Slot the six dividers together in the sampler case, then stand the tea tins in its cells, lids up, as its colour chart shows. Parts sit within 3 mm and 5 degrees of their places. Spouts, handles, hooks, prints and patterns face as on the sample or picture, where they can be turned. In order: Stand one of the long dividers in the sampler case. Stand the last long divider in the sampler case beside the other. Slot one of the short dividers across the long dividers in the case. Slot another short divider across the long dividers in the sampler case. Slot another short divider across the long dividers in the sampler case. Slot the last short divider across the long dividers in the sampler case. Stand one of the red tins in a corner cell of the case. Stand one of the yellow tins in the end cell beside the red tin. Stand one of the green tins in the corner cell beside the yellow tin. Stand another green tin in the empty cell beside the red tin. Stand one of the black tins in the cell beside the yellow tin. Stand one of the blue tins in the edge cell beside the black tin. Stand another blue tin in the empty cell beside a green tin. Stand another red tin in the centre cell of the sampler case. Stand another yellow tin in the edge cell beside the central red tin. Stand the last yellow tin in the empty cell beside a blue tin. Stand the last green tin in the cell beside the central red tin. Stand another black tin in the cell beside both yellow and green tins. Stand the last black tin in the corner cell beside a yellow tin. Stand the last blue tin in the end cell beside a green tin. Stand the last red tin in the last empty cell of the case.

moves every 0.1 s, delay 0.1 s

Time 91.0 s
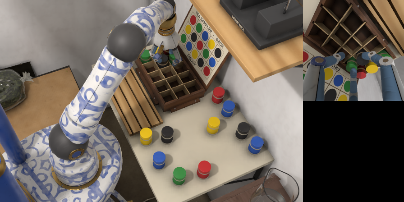C556 R517776484509599505435502576049t500467646i528516646m472516646e483682410

R536500453
R536500453500500499500
R536500453e516505479
R535500453
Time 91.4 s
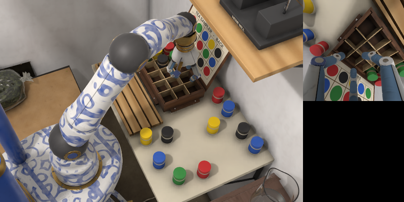C556 R533776465510599505435502576049t500467646i528516646m472516646e485679398

R536501453
R538501456
R541501460500500499500
R544502470
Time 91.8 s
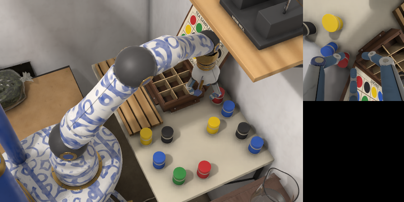C556 R550776447510599505435503576049t500467646i528516646m472516646e489679389

R546504482
R538508491500500499500
R522512496
R508510498
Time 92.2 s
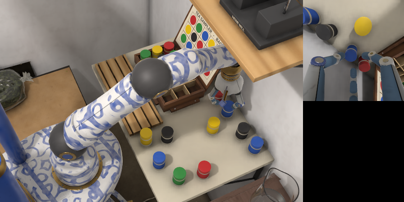C556 R567779440510599506435503576049t500467646i528516646m472516646e498686386

hold
hold
hold
R499510501
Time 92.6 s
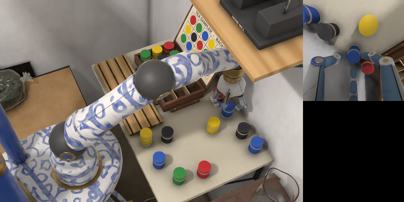C556 R568781440511599506435503576049t500467646i528516646m472516646e500688386

R500520501t500501500i498499500m502499500
R501519501t500504500i496498500m503498500
R500511500m503498500
Rt500504500i496498500m503498500
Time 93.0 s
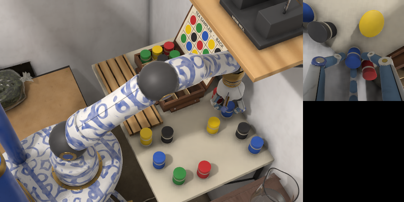C556 R569787441511599505435503576044t500470646i526515646m474515646e502690387

Rt500503500i496498500m503498500
Rt500504500i496498500m503498500
Rt500499500i499499500m499500500
Rt500506498i491495496m509495496
Rt500515494i481489490m520489490
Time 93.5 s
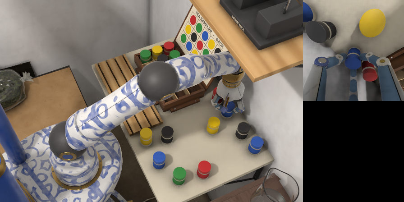C556 R569787441511599506435503576038t500473646i523513647m476514647e503691387

R499495499t500521491i475485485m526485486
R498487499
R498473499i476487486m524486487
R495462501
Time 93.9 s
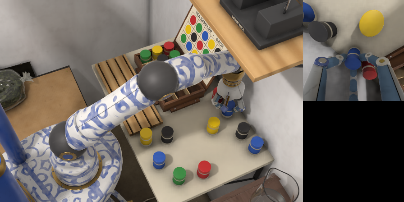C556 R569785441511599506435503576034t500474646i521511645m478512645e502690387

R483460506
R469465511
R458476516
R453486520
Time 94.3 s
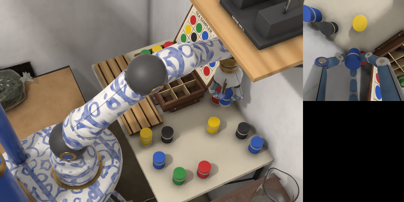C556 R563770444512599506435503576034t500474646i521512645m478512645e494682387

R452494524
R452497528
R454498530
R456499531e499501515
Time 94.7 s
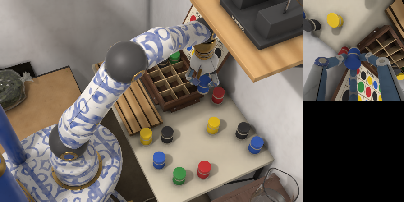C556 R543766453512599506435503576034t500474646i521512645m478512645e483675390

R457500532501500501500e501503516
R457500533
R456500534
R456500533
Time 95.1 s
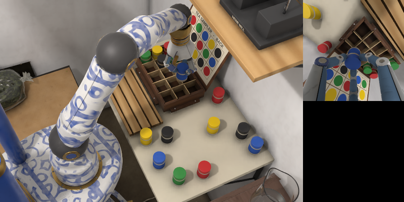C556 R525766467511599506435503576034t500474646i521512645m478512645e478673395

R457501532
R458503531
R464510527
R472518521
